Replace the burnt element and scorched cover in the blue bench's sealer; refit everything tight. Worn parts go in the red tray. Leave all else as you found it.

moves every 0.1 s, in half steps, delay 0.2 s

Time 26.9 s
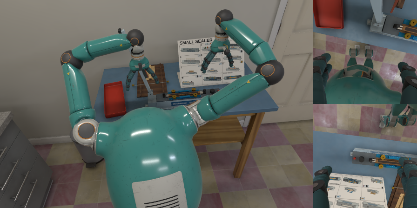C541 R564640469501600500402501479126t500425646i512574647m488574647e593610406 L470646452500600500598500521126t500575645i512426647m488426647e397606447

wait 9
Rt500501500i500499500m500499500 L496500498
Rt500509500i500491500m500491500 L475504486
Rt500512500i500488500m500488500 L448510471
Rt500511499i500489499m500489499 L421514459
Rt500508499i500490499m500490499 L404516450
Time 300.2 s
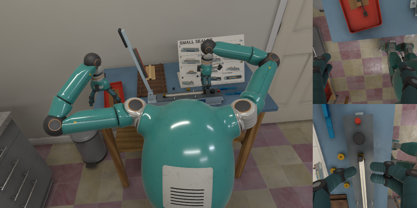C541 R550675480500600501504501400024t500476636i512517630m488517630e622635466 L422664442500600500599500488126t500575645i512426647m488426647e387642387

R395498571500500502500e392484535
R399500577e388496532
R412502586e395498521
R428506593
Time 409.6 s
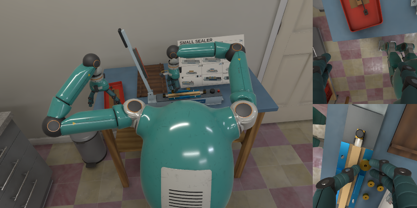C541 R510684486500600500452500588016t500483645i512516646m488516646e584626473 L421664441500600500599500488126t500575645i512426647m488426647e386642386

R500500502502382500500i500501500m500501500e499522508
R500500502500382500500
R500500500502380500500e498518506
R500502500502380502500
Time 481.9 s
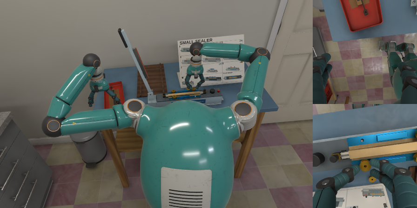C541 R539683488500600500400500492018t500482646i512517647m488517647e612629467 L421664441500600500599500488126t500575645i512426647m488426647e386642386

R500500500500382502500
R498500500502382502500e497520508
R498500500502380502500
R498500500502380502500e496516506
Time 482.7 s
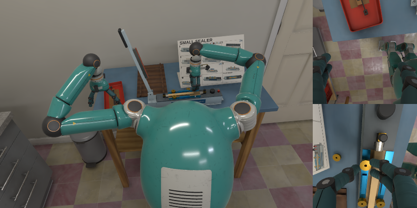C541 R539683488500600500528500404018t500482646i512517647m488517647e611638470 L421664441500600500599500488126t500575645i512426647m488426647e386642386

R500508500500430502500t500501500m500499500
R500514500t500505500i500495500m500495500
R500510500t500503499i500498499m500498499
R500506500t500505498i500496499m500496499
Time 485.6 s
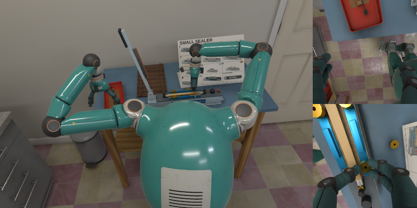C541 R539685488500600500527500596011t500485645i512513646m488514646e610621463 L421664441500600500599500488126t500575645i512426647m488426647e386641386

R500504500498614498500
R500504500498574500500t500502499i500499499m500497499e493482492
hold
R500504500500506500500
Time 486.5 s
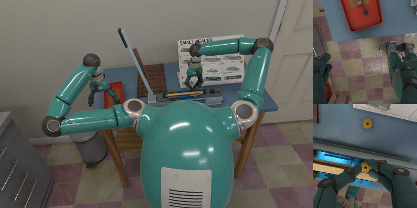C541 R539685488500600500595500530010t500486644i512512645m488514646e608614460 L421664441500600500599500488126t500575645i512426647m488426647e386641386

R502496498500406500500i500504500m500504500
R502500500502386502500t500496501i500505501e509524509
R502500502502382502500t500497501m500503500
R500500500502382502500t500497501i500503501
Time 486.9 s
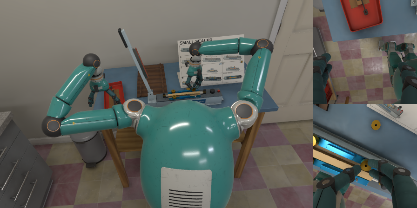C541 R539683487500600499585500553013t500484644i512514645m488515646e609617461 L421664441500600500599500488126t500575645i512426647m488426647e386641386

R500500500502382502500t500499500i500501500e505522510
R502500500500380500500t500503499i500497499m500497499
R500500500502380500500t500501500i500499500m500498500
R500502500502380502500t500502500i500498500e503522510
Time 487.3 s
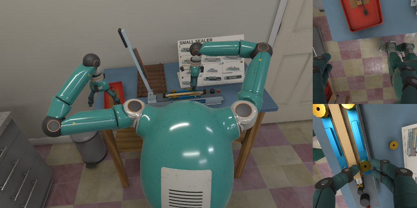C541 R539683488500600500503500600020t500481645i512518646m488519646e611622463 L421664441500600500599500488126t500575645i512426647m488426647e386642386

R502500500500380502500t500506498i500496499m500496499
R502500502502380502500t500501500i500499500m500499500
R500502502502382500500t500498501i500501501m500501501e503520508
R500500500502380500500
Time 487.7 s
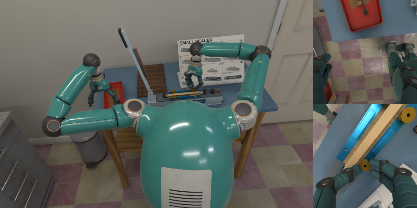C541 R539683488500600499424500565015t500484644i512515646m488516646e611627466 L421664441500600500599500488126t500575645i512426647m488426647e386641386

R500500500500380500500
R498502502500380502500i500501500e499520508
R498502502502380502500
R498500500502382502500
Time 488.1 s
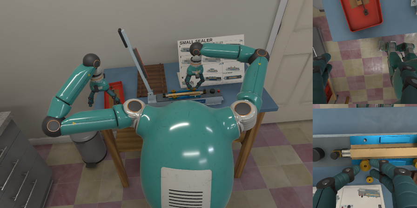C541 R539683488500600499402500482017t500482645i512516647m488517647e611632468 L421664441500600500599500488126t500575645i512426647m488426647e386641386

R498500500502382500500e497520508
R500500502502382502500
R500500500500380502500e496516506
R498500500500380500500
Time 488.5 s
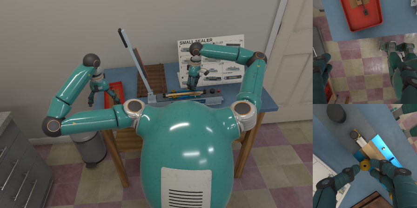C541 R539683488500600500452500412017t500482645i512517647m488517647e611636469 L421664441500600500599500488126t500575645i512426647m488426647e386642386

R498500500502380502500
R498502500502380502500e496520506
R498502498502388502500i500499500m500499500
R500506498500430500500t500504499i500497499m500497499
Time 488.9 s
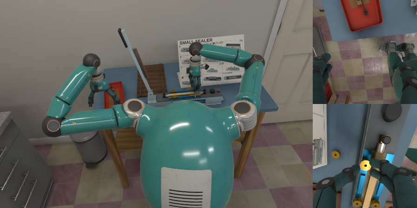C541 R539683488500600499539499408017t500482645i512517647m488517647e610641471 L421664441500600500599500488126t500575645i512426647m488426647e386641386

R500512500t500503500i500497500m500496500
R500510500t500502500i500498500m500498500
R500506500500500500500t500504499i500496499m500497499
hold
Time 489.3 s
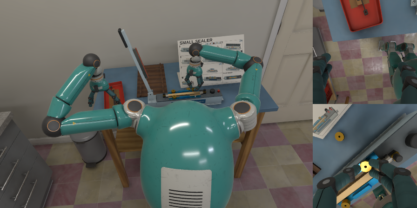C541 R538684488500600499580499440013t500484645i512515646m488515646e609644472 L421664441500600500599500488126t500575645i512426647m488426647e386642386

R500506500500508500500t500505499i500496499m500496499
R500506500500550500500e504492498
R500506500498596500500i500496499
R502506500498616498500e506484494
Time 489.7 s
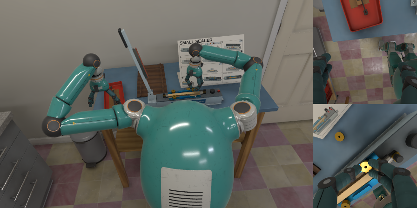C541 R538684488500600500579500439012t500485645i512515646m488514646e610644472 L421664441500600500599500488126t500575645i512426647m488426647e386642386

R502506500498622498500
R502506500498622498500e504482494
R502506500498622498500
R502506500498622498500e505478492
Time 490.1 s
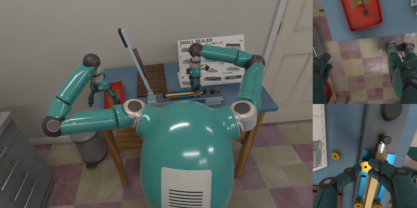C541 R539684488500600500514500401011t500485645i512514646m488514646e611641471 L421664441500600500599500488126t500575645i512426647m488426647e386642386

R502506498498622498500
R500506498498622498500
R500506498498622500500
R500504498498624500500e503476490
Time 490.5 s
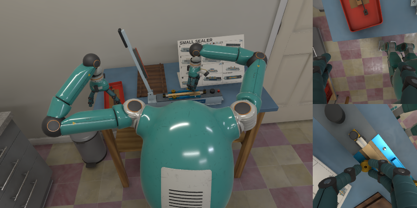C541 R539684488500600500432500426011t500485645i512514646m488513646e611636469 L421664441500600500599500488126t500575645i512426647m488426647e386641386

R500504498498622498500
R500506498498622498500
R500506498498622500500
R500504498498622500500e499476490
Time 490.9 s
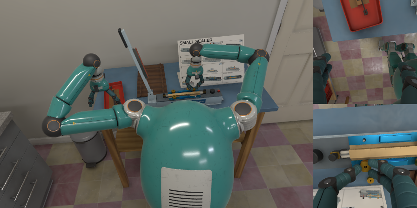C541 R539684488501600500400501507011t500485645i512514646m488513646e611631467 L421664441500600500599500488126t500575645i512426647m488426647e386642386

R498504498498622500500
R498504500498622498500
R498504500498622498500e495474490
R498506500498622500500
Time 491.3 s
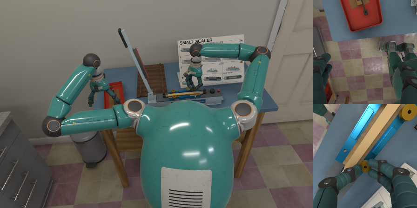C541 R539684488500600500442500582011t500485645i512513646m488513646e611627466 L421664441500600500599500488126t500575645i512426647m488426647e386642386

R498504500498622500500
R498504500498622498500
R498504500498622498500e493472488
R500504502498624498500
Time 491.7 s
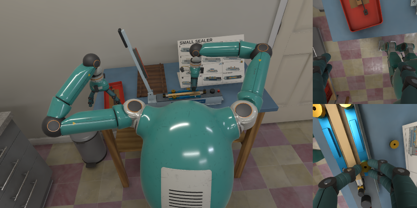C541 R539684488500600499527501596011t500485645i512513646m488513646e610622464 L421664441500600500599500488126t500575645i512426647m488426647e386642386

R500504502498614500500
R500504500500572500500t500505498m500496499
R500504500500528500500
hold
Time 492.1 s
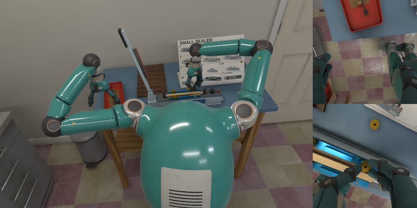C541 R539685488500600499591500541010t500486645i512513646m488513646e609617462 L421664441500600500599500488126t500575645i512426647m488426647e386641386

hold
R500498500t500502499i500496499
R500492500500494500500t500499500i500498499m500499499
R500492500500452500500t500494501i500503500m500504500e500502500
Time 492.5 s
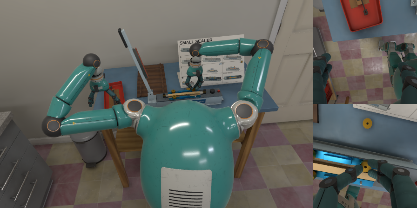C541 R539684488500600500595500530008t500488644i512513646m488513646e609616461 L421664441500600500599500488126t500575645i512426647m488426647e386641386

R500496498502408500500t500491502i500506501m500507501e502512506
R500500498502386502500
R500500500500380502500
R502502502502380500500i500502500m500502500e503524512
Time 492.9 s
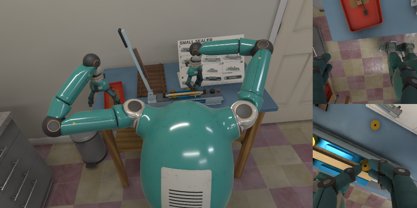C541 R539683488500600500579500561013t500484645i512515646m488515646e609617462 L421664441500600500599500488126t500575645i512426647m488426647e386642386

R502500500502382502500t500501500i500499500m500499500
R500500498502382502500t500504499i500496499m500496499e505520508
R502502500502380500500t500501500i500499500m500499500
R500502502502380500500t500504499i500497499m500496499
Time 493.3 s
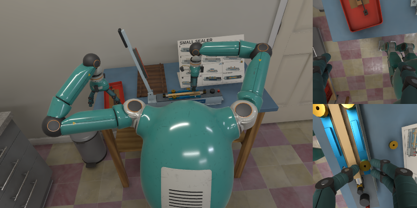C541 R539683488500600500503500600021t500480646i512518647m488518647e611623464 L421664441500600500599500488126t500575645i512426647m488426647e386641386

R500500502500380502500t500500501i500501500m500501500e499522510
R500500500500380502500m500501500
R502500500502380502500t500499500i500501500
R502500502502380500500e501520508
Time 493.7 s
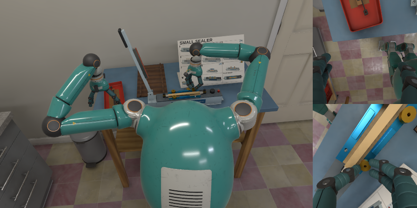C541 R539683488500600500424500565014t500484645i512516646m488515646e611628466 L421664441500600500599500488126t500575645i512426647m488426647e386642386

R500500502502382500500
R498500502502380502500e495518508
R498502500500380502500
R498500500500380500500e495518508
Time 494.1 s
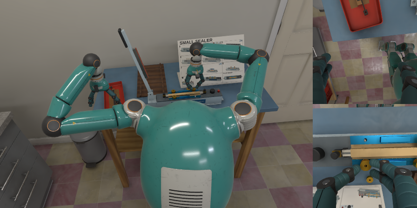C541 R539683488500600500402500482017t500483645i512517646m488517646e611633468 L421664441500600500599500488126t500575645i512426647m488426647e386641386

R498500502502382500500
R498500502502380502500
R500500500500382502500e498518506
R500502498500380502500
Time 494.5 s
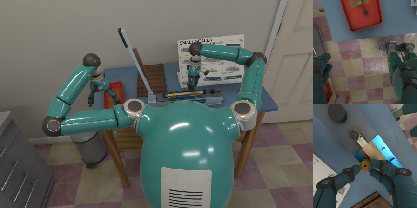C541 R539683488500600499453500412017t500483645i512517646m488517646e611637470 L421664441500600500599500488126t500575645i512426647m488426647e386642386

R498500500502380502500e498514504
R498502500502380502500e496496500
R498500498502388502500i500501500e500492498
R498506498502430502500t500503499i500498499m500498499
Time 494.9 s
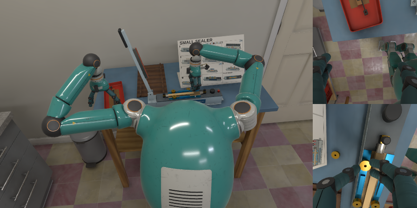C541 R539683488500600499538499408017t500483645i512517646m488517646e610642471 L421664441500600500599500488126t500575645i512426647m488426647e386641386

R500514500500476500500t500502500i500498500m500497500
Rt500503501i500496501m500496501
Rt500501500i500500501m500500501
Rt500504499i500498499m500498499
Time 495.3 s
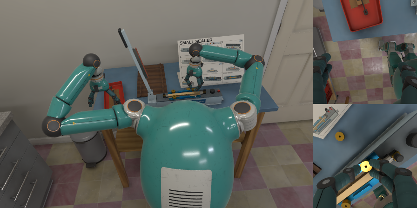C541 R538685488500600500580500440014t500484645i512516646m488516646e610641471 L421664441500600500599500488126t500575645i512426647m488426647e386642386

R500506502500508500500t500504498m500498498
R502506502500550500500t500506498i500495498m500495498
R502504500498594498500e506484494
R502504500498616498500
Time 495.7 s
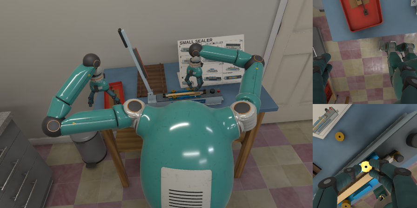C541 R538685488500600500579500439013t500485645i512516646m488515646e610641471 L421664441500600500599500488126t500575645i512426647m488426647e386642386

R502506502498622498500
R502506500498622498500e502482494
R502506500498622498500
R502504498498624498500
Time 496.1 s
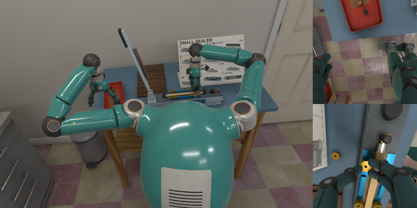C541 R539684488500600500514500401009t500487644i512514645m488513646e611638470 L421664441500600500599500488126t500575645i512426647m488426647e386642386

R502504498498622500500e503480492
R502506498498620500500
R502506498498622498500
R500506498496622498500t500505498i500496499m500497499e499478492
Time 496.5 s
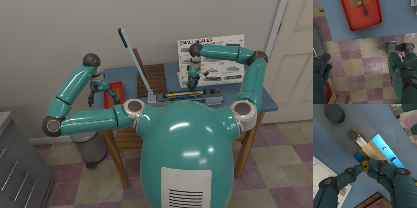C541 R539684488500600500440500420008t500487644i512513645m488512645e611634468 L421664441500600500599500488126t500575645i512426647m488426647e386642386

R500506498498622500500
R500504498498622500500t500506498i500495499m500496499
R500506498498622498500e497480492
R498504498498624498500t500506498i500494498m500494498
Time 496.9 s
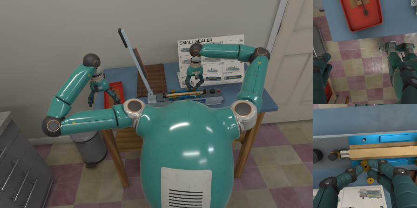C541 R539685488500600500400500507006t500489643i512513645m488512645e611629466 L421664441500600500599500488126t500575645i512426647m488426647e386641386

R498506498498624500500e495476490
R500506498498622500500
R498504498498622500500
R498504498498622500500e493474488
